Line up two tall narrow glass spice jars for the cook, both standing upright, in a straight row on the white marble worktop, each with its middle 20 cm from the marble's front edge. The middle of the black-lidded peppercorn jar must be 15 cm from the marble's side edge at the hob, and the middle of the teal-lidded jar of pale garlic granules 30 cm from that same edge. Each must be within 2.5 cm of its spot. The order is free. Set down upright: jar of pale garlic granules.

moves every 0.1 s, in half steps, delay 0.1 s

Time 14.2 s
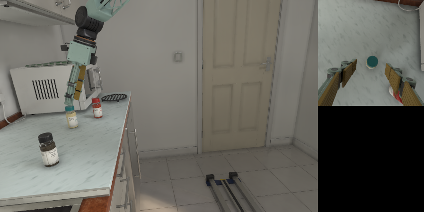C517 R397550462464593496491501600085e524430409

R500498500
R498504501
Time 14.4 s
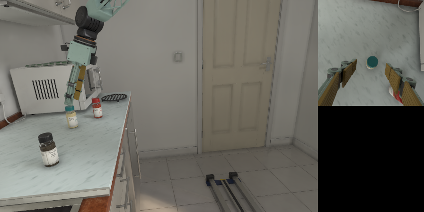C517 R398550462463593497491500600085e524430409

R496526501
R491550502
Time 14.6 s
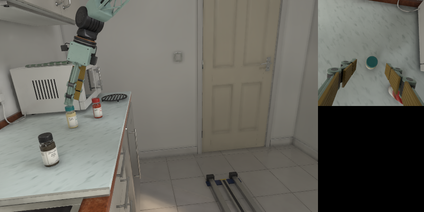C517 R397551462463593497492500600085e524431409

R481578503
R474588501
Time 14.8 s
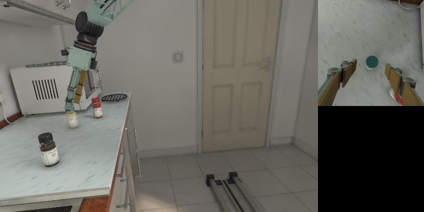C517 R396559462463593497491500600085e521436410

R476576499
R479556500500500503500
